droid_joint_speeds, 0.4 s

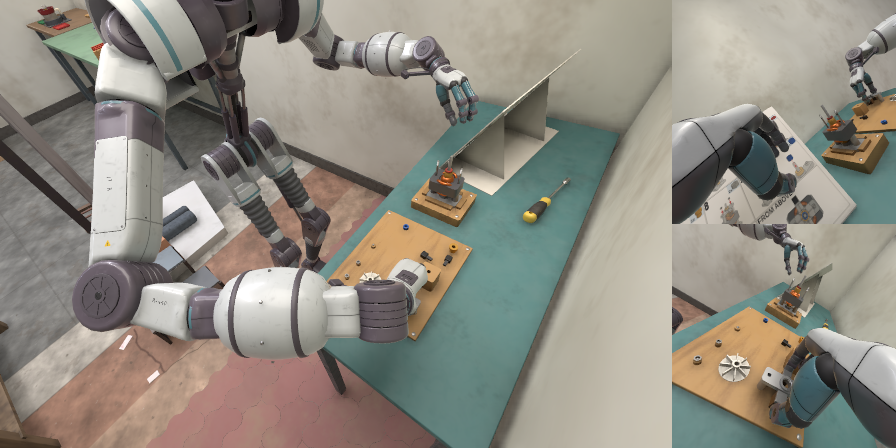R joints 61 46 -52 93 96 -70 -59, 642 -167 850, -6 8 -99, 0 100 8, 37, tips 21 18 153, 21 97 155, 8 55 84. L joints -15 40 29 126 95 -37 -48, 498 394 958, 53 -31 -79, -67 41 -61, 40, tips 21 -28 153, 30 -89 155, 6 -89 154. Torso joints 507. Base. Camera 802 -479 1524, -48 45 -76, 78 62 -12

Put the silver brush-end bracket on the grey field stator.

[0.03, 0.02, 0.02, 0.06, 0.01, -0.03, 0.06, 0.81, 0.000, 0.000, 0.000, 0.000, 0.000, 0.000, 0.000, 0.000, -0.008, 0.00, 0.00, 0.00, 0.00, 0.00, 0.00, 0.00, 0.66, 0.000, 0.000, 0.000, 0.000, 0.000, 0.000, 0.000, 0.000, 0.000, 0.000, 0.000, 0.000, 0.000]
